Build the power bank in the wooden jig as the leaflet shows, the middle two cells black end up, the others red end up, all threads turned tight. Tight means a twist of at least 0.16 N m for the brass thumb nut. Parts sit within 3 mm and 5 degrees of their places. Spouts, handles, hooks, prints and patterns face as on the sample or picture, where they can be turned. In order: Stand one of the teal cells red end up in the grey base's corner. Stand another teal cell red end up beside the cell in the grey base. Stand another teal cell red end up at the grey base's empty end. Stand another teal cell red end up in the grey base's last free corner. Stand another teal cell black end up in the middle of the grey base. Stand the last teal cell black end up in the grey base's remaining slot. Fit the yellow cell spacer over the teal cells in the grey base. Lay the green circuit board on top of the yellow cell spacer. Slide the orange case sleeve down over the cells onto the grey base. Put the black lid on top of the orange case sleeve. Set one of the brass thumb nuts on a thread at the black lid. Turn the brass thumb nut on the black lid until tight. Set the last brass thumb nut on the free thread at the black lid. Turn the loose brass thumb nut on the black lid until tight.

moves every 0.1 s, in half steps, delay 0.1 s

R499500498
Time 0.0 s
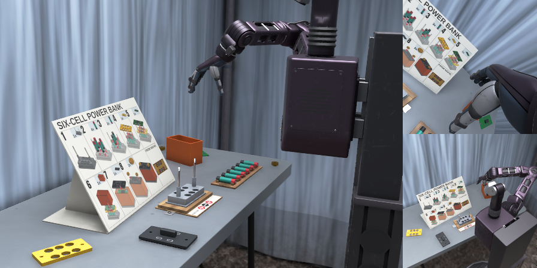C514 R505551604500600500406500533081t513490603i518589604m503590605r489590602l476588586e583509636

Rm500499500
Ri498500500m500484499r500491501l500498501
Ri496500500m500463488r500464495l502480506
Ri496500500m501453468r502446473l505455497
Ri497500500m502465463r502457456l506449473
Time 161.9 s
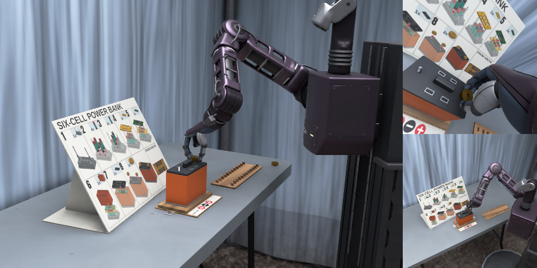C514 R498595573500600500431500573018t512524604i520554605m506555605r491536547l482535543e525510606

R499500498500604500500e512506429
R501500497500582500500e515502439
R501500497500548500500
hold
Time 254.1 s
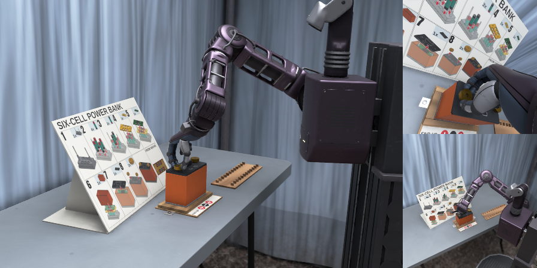C514 R488595552500600500445500584018t513525604i520556605m505555605r492533549l482534544e521513583

R497498499500546500500t500504499i500498500m500499500r500501500l501500500
R498498501t500499500i500501500m500501500r500500501l500500501
R501500502500500500500t500497500i500503500m500503500r500500501l500500501
R503500501500492500500t501497500
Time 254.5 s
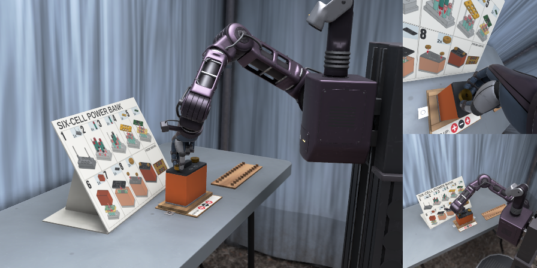C514 R488595552500600500471500596020t512524604i520557605m505556605r492534549l482534544e522513578

R502500499500470500500i500501500e494500524
R502500499500446500500i500499500e485504551
R503500501500416500500t500498500i500499500m500501500r500500502l500500501e477512581
R501498502500396500500l500499503
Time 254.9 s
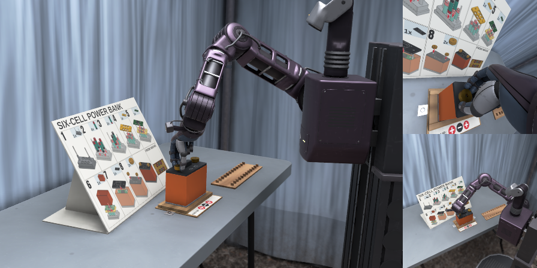C514 R488595552500600500454500589025t512521604i520559605m505558605r492534550l482534545e521513582

R502500499500384500500i500501500m500501500l500499503
R504498499500382500500r500500502l500499503
R504500499500380500500e493528622
R502498499498380501500r500500502e494548635
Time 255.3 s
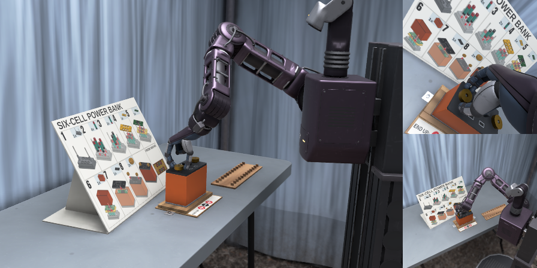C514 R488595552500600501404500528027t512520604i520559605m505560605r492533553l482532548e519514604

R498500501498382501500l501500501
R500498500498384501500r500500502
R500500500500400500500e520504563
R499498498498420501500t500505500i500496500m500495500
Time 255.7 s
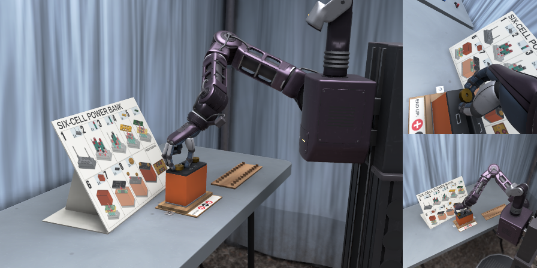C514 R488595553500600500412500453028t512519604i520560605m505560605r492533555l482532550e521519624

R499498498498452501500
R501498497500478500500m500495500
R502500499500492500500t500504500i500496500m500501500
R502500499502496499500t500503499i499499500m500497499
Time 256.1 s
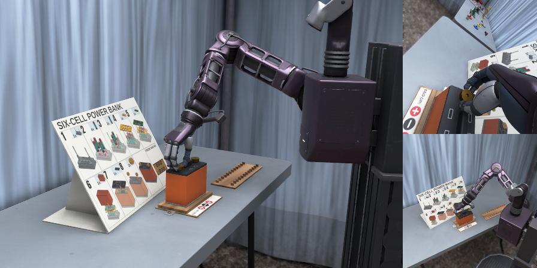C514 R488595553500600500430500429021t513523605i520557605m505557606r492533555l483532550e522518626

Rt501509498i499497499m500494498r499501498l500501499
R501500497500506500500t501509497i499496498r500500497l500500498
R501500497500528500500i499495499
R501500497500554500500t500509497m499493497r500500498l501500498e490506485
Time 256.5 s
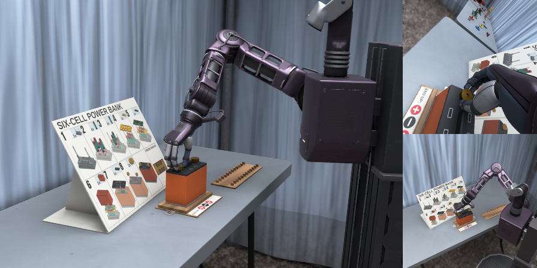C514 R488595553500600500430500429019t513525604i520556605m506557606r492534554l482533549e522518625

R501500497500586500500t500509498m499493498r500500498l501500498
R501500497500608500500r500500498e479498433
R501500497500622500500i500495499r500500498l500500498
R501500497502624499500t500511497i499494499r500500498l500500498e485480388
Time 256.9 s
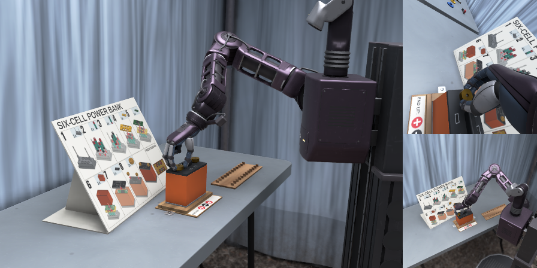C514 R488595552501600500405500470019t513525604i520556605m505556605r492533551l483533546e519519619

R502500499502624499500t500513496i499494498m500492497r500500498e503460366
R500500500503622501500t501514496i499494498l500501498
R500500500503624501500r499501499e507490388
R501500502501620502500e513496394
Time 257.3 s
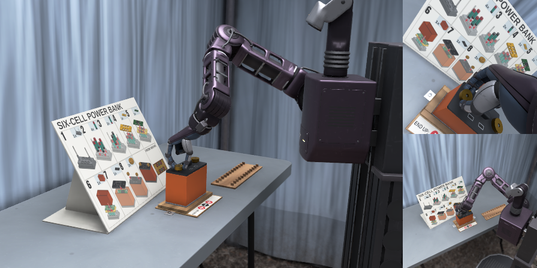C514 R488595552500600500418500557018t513525604i520555605m505556605r492533549l482533544e519515593

R501500502501604502500r500501499l500501499e523488403
R502498499500582500500e522492423
R502498499500548500500
Rt500515496r499501499l500501500
